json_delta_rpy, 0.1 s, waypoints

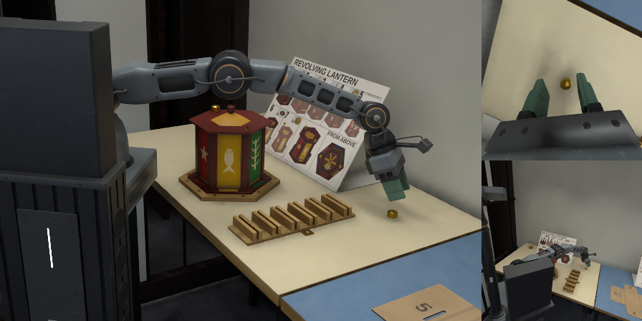R 122 -709 871, -11 -42 -90, -96 27 -1, 46. Base. Camera -1200 -533 1449, 92 14 -37, 16 -99 2

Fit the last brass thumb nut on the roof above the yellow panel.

{"arm": {"position": {"x": 0.8, "y": 0.0, "z": -1.4}, "rotation": {"roll": -0.2, "pitch": -0.2, "yaw": -0.3}}, "base": {"forward": -1.4, "left": 0.0, "turn_left": 0.0}}
